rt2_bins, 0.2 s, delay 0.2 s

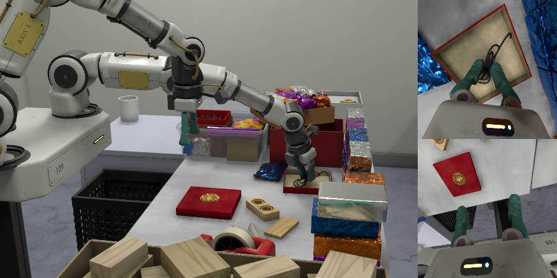R 398 62 230, 0 0 -100, 0 -100 0, 72. L 654 355 30, 23 26 -94, 74 -67 0, 12. Camera 710 -1063 605, -22 92 -31, 97 22 -2

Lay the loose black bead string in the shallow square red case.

0 128 128 128 128 128 128 0 128 128 128 128 128 128 123
